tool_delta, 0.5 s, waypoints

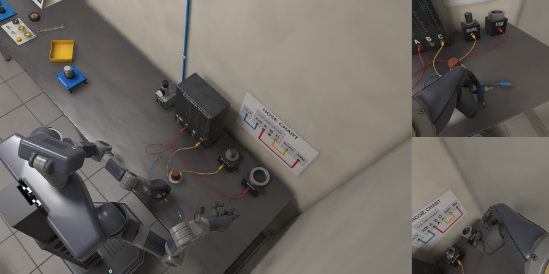R 207 1211 352, 31 50 81, 94 0 -35, 10, tips 17 29 106, 17 65 108, 7 44 74, -10 40 66, -21 39 59. L -44 1545 471, 29 86 -42, -73 -9 -68, 1, tips 17 -34 106, 19 -57 107, 7 -44 64, -10 -41 57, -22 -41 52. Base. Camera 1607, 9 88 47, 99 -10 0

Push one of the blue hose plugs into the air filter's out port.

R499500499500500500501t500500500i500501500m500500500r500500500l500500500 L419456425507514460499t504478486i505520486m500499499r499498498l500499499 B500500500
